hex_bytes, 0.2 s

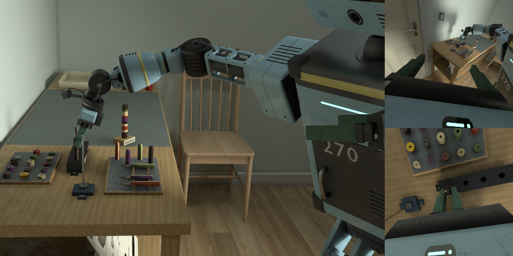R -330 496 1371, -31 95 -4, -12 0 99, 14. L 225 194 674, -76 23 61, 64 5 77, 110. Base. Camera 587, 2 30 95, 100 -6 0

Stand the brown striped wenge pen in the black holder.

7EE7FF82C800800800FFF800800800800800800000800800800
